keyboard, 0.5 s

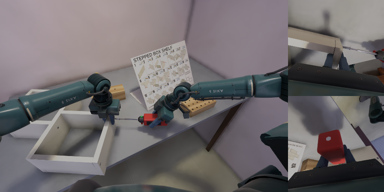R 38 501 385, -52 85 0, -5 -3 -100, 42. L -153 484 369, 0 100 2, 100 0 -5, 18. Base. Head -22 42. Camera 580, 0 67 74, 100 0 0

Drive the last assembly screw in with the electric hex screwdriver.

R> a6 x10 L> x18
